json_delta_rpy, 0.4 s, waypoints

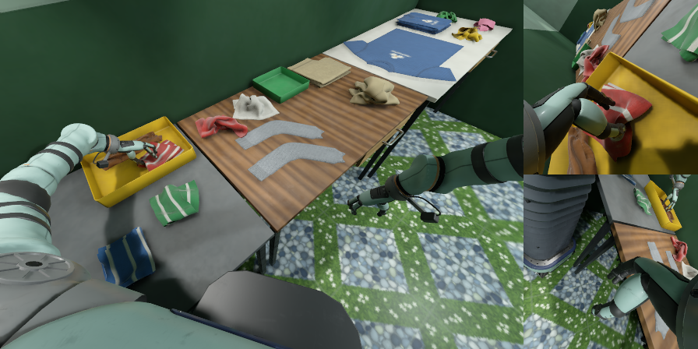R 423 -209 854, 0 -24 -97, 2 97 -24, 53, tips 13 7 104, 18 72 106, 3 72 105. L 473 586 823, 6 -1 -100, -81 58 -6, 39, tips 12 -19 104, 17 -70 108, 3 -71 105. Base. Head 14 49. Camera 121 21 1382, 56 16 -81, 25 -97 -2

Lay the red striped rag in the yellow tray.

{"right": {"position": {"x": -0.2, "y": 0.2, "z": 0.1}, "rotation": {"roll": 0.0, "pitch": -0.1, "yaw": 0.1}, "thumb": {"thumb_x": 0.0, "thumb_y": -0.1, "thumb_z": 0.0}, "index": {"index_x": -0.1, "index_y": 0.5, "index_z": -0.1}, "middle": {"middle_x": 0.0, "middle_y": 0.2, "middle_z": 0.0}}, "left": {"position": {"x": -9.9, "y": 1.4, "z": 35.9}, "rotation": {"roll": -0.1, "pitch": 0.0, "yaw": 0.0}, "grip": 0.54, "thumb": {"thumb_x": 0.0, "thumb_y": -0.2, "thumb_z": 0.0}, "index": {"index_x": 0.7, "index_y": -11.5, "index_z": -2.3}, "middle": {"middle_x": 0.0, "middle_y": 0.9, "middle_z": 0.2}}, "head": {"pan": -0.1, "tilt": 0.0}}
